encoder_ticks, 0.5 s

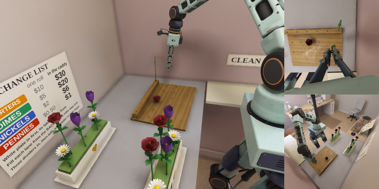R joints 67 46 29 80 -15 54 -50, 457 -430 196, 16 3 -99, 20 -98 0, 10. Torso joints 413. Base. Camera 252 527 615, 32 -78 -54, -94 -33 -8
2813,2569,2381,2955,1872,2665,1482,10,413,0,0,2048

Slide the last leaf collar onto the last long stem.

2719,2557,2313,2834,1908,2732,1730,0,413,0,0,2048
